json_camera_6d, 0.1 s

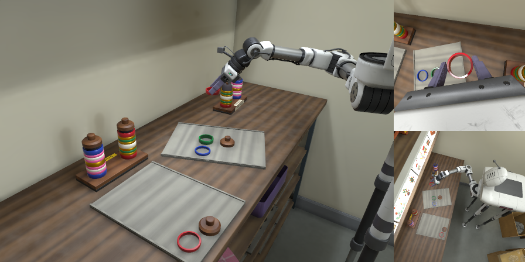R 66 -177 1192, -66 62 43, 13 -46 88, 59. Base. Camera 588, 3 -88 -47
{"arm": {"position": [0.066, -0.177, 1.192], "rotation": [-0.743, -0.631, -0.221, 0.132, -0.462, 0.877], "gripper": 0.059}, "base": [0.000, 0.000, 0.000]}

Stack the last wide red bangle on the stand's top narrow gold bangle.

{"arm": {"position": [0.088, -0.203, 1.236], "rotation": [-0.743, -0.634, -0.216, 0.140, -0.462, 0.876], "gripper": 0.054}, "base": [0.000, 0.000, 0.000]}
